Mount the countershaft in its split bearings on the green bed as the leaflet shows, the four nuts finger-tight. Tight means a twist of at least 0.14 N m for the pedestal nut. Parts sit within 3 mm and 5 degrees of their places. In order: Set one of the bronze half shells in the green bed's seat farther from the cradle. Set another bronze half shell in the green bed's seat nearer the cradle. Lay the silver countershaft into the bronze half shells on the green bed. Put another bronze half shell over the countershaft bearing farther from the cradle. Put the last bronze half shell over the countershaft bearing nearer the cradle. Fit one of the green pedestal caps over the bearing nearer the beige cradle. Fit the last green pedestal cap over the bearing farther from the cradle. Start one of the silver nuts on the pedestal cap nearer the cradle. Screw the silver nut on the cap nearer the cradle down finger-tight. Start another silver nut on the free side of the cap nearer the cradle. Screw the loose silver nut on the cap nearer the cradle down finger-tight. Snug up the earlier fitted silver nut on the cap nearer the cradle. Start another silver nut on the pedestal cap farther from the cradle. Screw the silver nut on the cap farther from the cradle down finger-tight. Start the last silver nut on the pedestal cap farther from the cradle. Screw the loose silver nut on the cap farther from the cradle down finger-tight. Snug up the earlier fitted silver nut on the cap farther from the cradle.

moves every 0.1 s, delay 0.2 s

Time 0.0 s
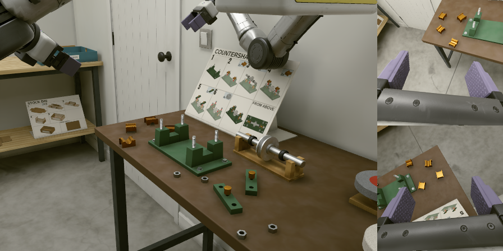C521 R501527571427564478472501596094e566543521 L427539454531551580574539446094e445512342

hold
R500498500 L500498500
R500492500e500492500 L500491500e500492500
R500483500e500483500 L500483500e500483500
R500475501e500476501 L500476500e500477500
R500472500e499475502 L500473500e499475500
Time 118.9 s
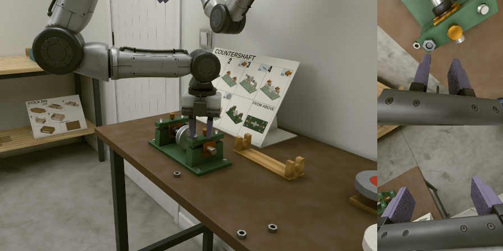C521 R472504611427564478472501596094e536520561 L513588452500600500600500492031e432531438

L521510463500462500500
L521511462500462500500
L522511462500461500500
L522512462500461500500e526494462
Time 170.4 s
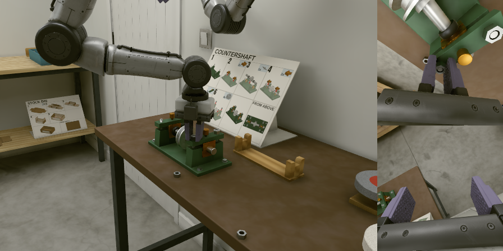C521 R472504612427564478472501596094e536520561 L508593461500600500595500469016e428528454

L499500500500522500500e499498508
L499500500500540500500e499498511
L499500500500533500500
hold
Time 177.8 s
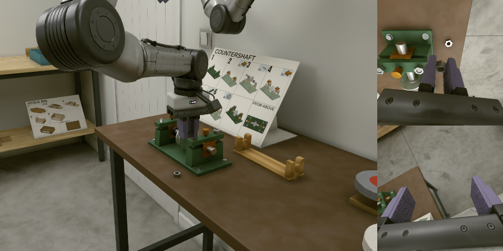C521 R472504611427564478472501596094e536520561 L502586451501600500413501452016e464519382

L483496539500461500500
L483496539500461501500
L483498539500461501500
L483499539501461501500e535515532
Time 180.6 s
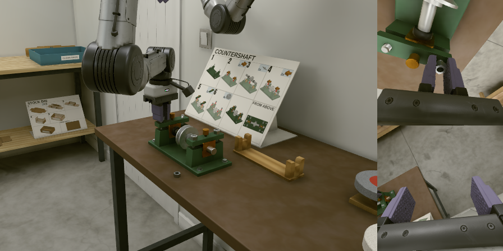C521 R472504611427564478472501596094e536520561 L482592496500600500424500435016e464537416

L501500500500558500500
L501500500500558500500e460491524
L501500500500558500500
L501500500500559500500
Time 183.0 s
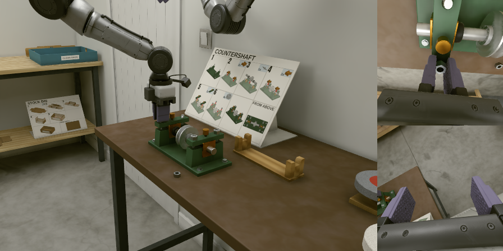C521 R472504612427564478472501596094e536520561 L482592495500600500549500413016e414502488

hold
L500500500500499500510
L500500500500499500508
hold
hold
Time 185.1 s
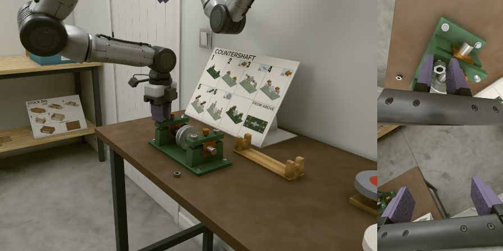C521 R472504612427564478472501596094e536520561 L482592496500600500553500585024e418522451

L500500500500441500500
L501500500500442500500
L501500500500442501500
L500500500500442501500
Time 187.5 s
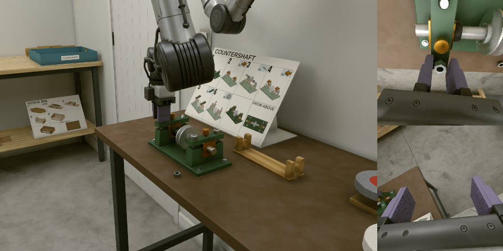C521 R472504612427564478472501596094e536520561 L482592495500600500547500412024e501534417

hold
hold
L500500500500504500500
L500500500500524500500e474505495
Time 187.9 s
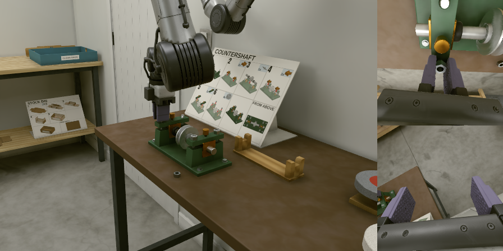C521 R472504611427564478472501596094e536520561 L482592495500600500548500412016e501534417

L500500500500545500500
L500500500500556500500
L501500500500558500500e442506499
L501500500500559500500
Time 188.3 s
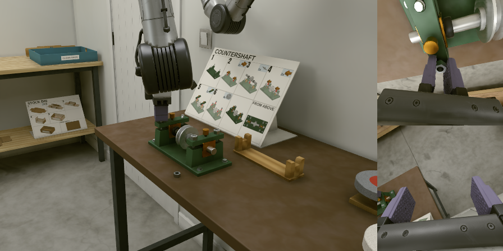C521 R472504611427564478472501596094e536520561 L482592496500600500508500400016e492536415

L501500500500559500500
L501500500500558500500
L500500500500558500500
L500500500500559500500
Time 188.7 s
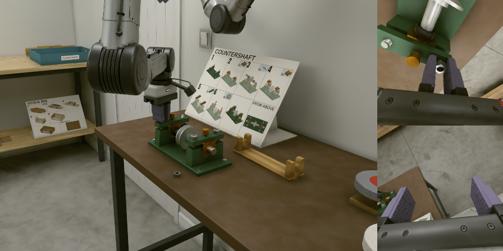C521 R472504612427564478472501596094e536520561 L482592496500600500431500428016e469537415

L500500500500558500500e454493520
L500500500500558500500
L500500499500558500500
L500500499500558500500
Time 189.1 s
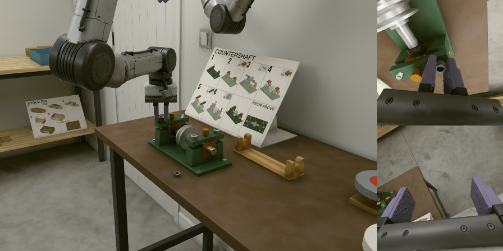C521 R472504612427564478472501596094e536520561 L482592496500600500400500503016e449536421

L500500499500559500500
L500500500500559500500
L499500500500558500500
L499500500500558500500
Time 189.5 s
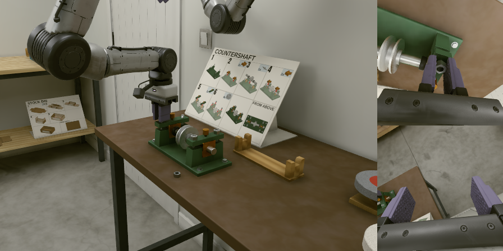C521 R472504612427564478472501596094e536520561 L483592496500600500436500576016e434532431

L499500500500558501500
L499500500500558501500
L499500500500558500500
L499500500500559500500
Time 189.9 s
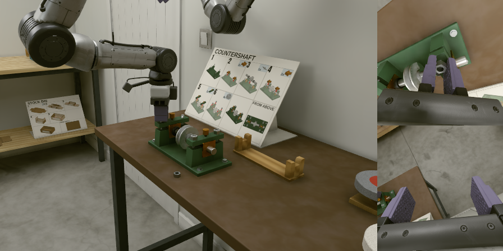C521 R472504612427564478472501596094e536520561 L483592495500600500513500599016e424526442

L499500500500559500500
L499500501500559501500
L500500501500558501500
L500500501500558500500
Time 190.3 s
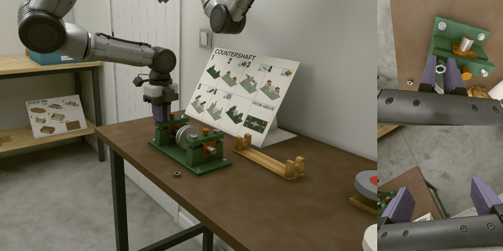C521 R472504612427564478472501596094e536520561 L483592495500600500583500556016e417520454

L500500501500558500500
L500500501500559500500
L500500501500559500500
L500500501500559500500
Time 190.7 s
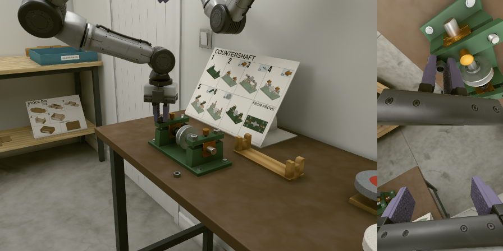C521 R472504612427564478472501596094e536520561 L482592495500600500597500477016e413513468

L500500501500555500510
L500500501500535500508
L500500500500514500500
hold
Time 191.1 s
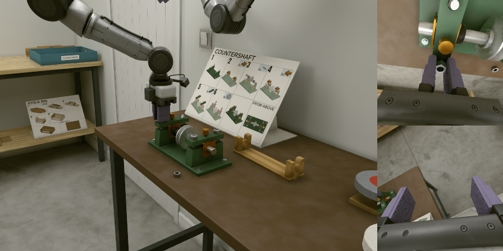C521 R472504612427564478472501596094e536520561 L482592495500600500552500414016e413504485

hold
hold
hold
hold
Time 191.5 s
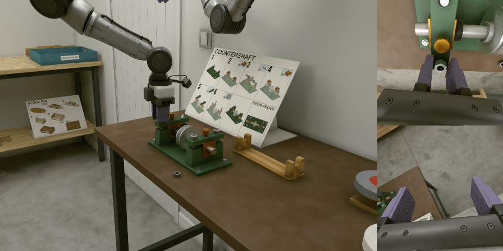C521 R472504611427564478472501596094e536520561 L482592495500600500547500412024e413502488

L501500501
hold
L501500501
hold
hold
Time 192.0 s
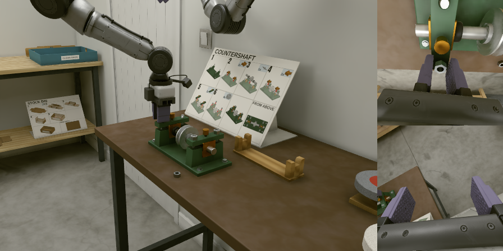C521 R472504611427564478472501596094e536520561 L482592495500600500547500412024e414502488

hold
L501500500500477500500
L501500500500453500500
L500500499500442500500
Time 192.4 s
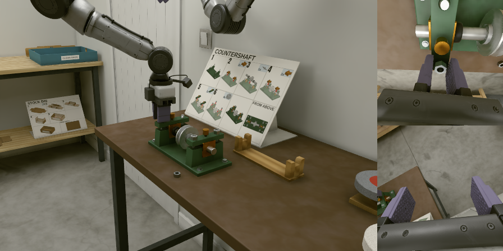C521 R472504612427564478472501596094e536520561 L482592496500600500549500413024e414502488

L499500500501442500500
L500500500501442500500
L500500499500441500500
L500500500500441500500
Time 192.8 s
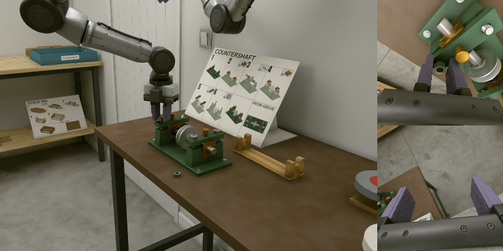C521 R472504612427564478472501596094e536520561 L483592496500600500597500476024e412510473

L500500500500442500500
L500501500500442500500
L500500500500442500500
L500500500500442501500
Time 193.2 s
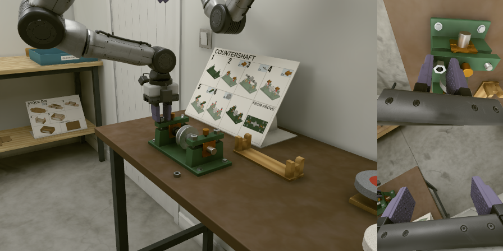C521 R472504611427564478472501596094e536520561 L483592496500600500583500556024e415518458

L501500500500442501500
L501501500501442500500
L500500500501442500500
L500500500500441500500
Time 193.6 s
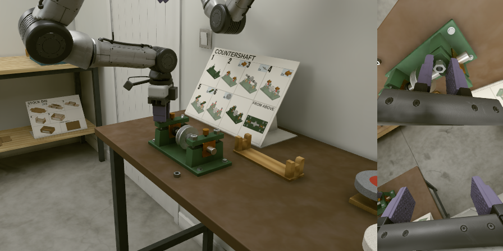C521 R472504612427564478472501596094e536520561 L483592496500600499513501599024e422525445

L501500501500441500500
L500500500500442500500
L500500499500442500500
L500500500500442501500
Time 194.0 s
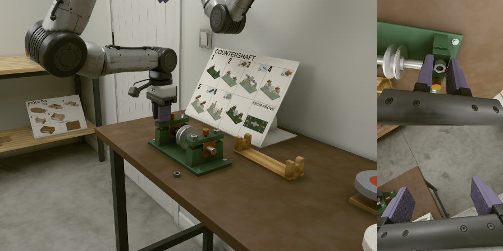C521 R472504612427564478472501596094e536520561 L483592496501600500435501576024e432531433

L501500500500442501500
L500500500500442500500
L500500500500441500500
L500500501500441500500
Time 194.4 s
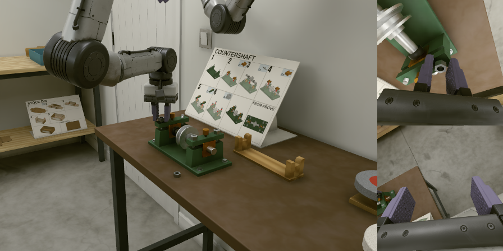C521 R472504612427564478472501596094e536520561 L483592496500600500400500503024e446535424

L501500500500442501500e545504486
L500500500500442501500
L500500500500442501500
L501500500500442500500
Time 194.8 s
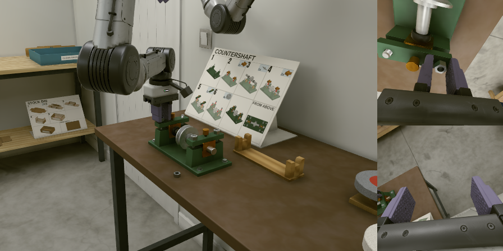C521 R472504611427564478472501596094e536520561 L483592496500600500431500428024e464537417

L500500500501442500500e554496498
L500500501501442501500
L500500500500446501500
L501500500500465500500
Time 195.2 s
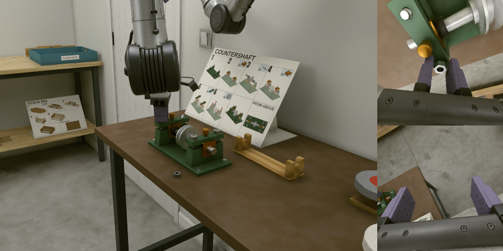C521 R472504611427564478472501596094e536520561 L482592496501600500508500400024e486537414

L500500500500486500500
hold
L501500501500501500476
hold
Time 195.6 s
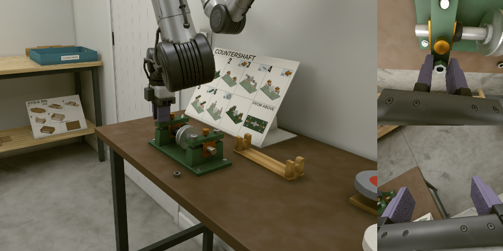C521 R472504611427564478472501596094e536520561 L482592495500600500548500412024e502534417

hold
hold
hold
hold
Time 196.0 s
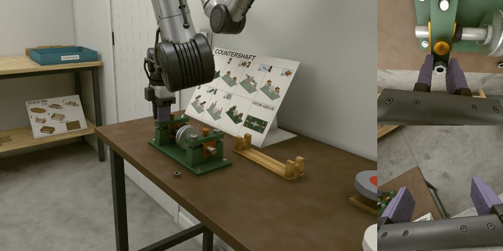C521 R472504611427564478472501596094e536520561 L483592496500600500547500412022e501534417

hold
hold
L500499500500504500500
L500499500500523500500e474505495
L500499500500544500500
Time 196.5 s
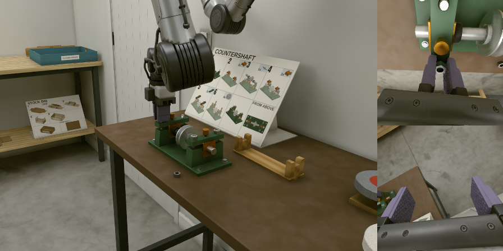C521 R472504611427564478472501596094e536520561 L483592496500600500547500412016e501534417

L500499501500556500500
L500499501500559500500e441505499
L500499501500559500500
L500499501500559500500
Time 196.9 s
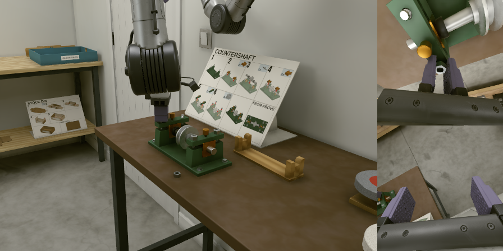C521 R472504611427564478472501596094e536520561 L483592495500600500487500401016e487537414

L500499501500559500500
L500499501500559500500
L500499502500559500500
L500499502500559500500e453494520
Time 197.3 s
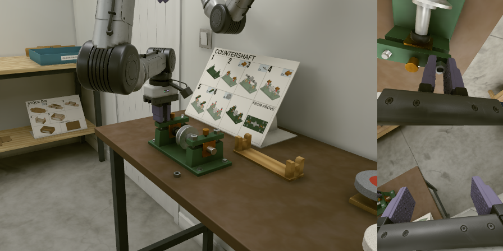C521 R472504611427564478472501596094e536519561 L483592495500600500418500443016e464537416

L500499502500559500500
L500499502500559500500
L501499502500558499500
L501499502500558499500
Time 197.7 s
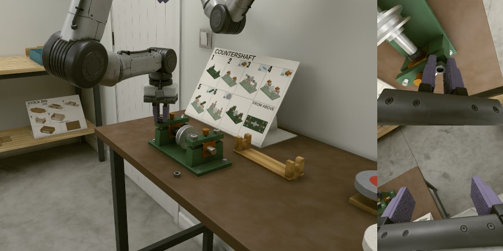C521 R472504611427564478472501596094e536520561 L482592495500600500403500524016e445535424

L501499502500559500500
L501499502500559500500
L501499501500559499500
L501499501500559499500
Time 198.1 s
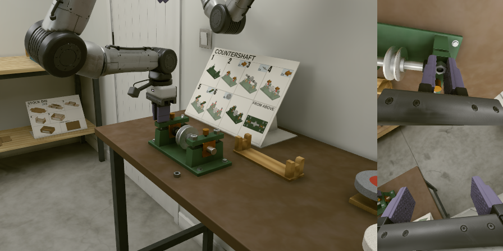C521 R472504611427564478472501596094e536520561 L482592495500600499452500588016e432531433

L501499501500559499500
L501499501500558500500
L501499501500558500500
L501499501500559500500
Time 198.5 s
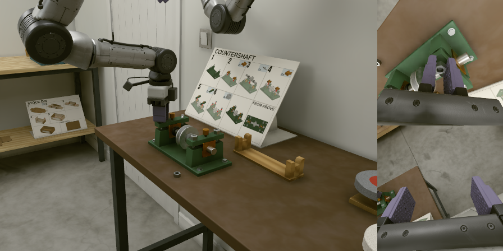C521 R472504611427564478472501596094e536520561 L482592496500600500534500594016e422525445

L501500500500559500500
L501500500500558500500
L501499500500558500500
L501500500500559500500
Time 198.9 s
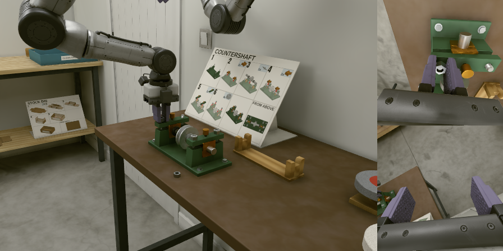C521 R472504612427564478472501596094e536520561 L482592496500600500593500538016e416519458

L501500500500559500500
L501500500500558500500
L500500500500558500500
L500500500500554500510
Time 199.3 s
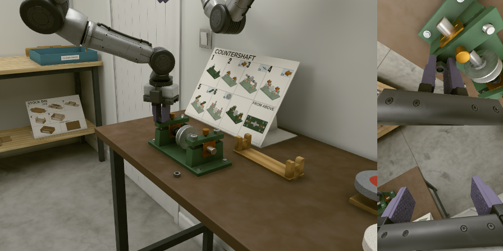C521 R472504612427564478472501596094e536520561 L483592496500600500590500456016e413511473

L500500500500535500508
hold
L500499500500502500500
hold
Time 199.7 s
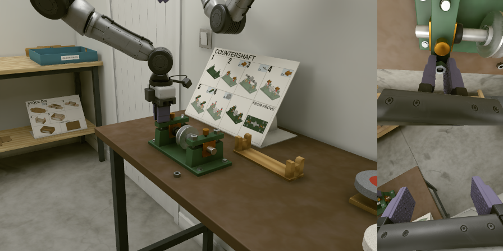C521 R472504611427564478472501596094e536520561 L483592496500600500547500412020e414503487

hold
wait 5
L499500500
hold
hold
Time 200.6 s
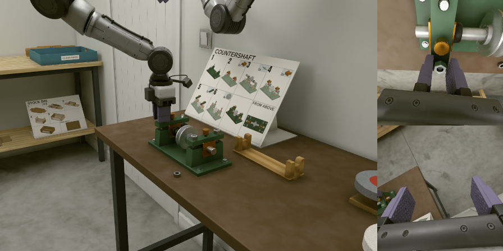C521 R472504611427564478472501596094e536520561 L483592496500600500547500412024e414502488

hold
L500500500500477500500
L500500500500453500500
L500501498499442500500
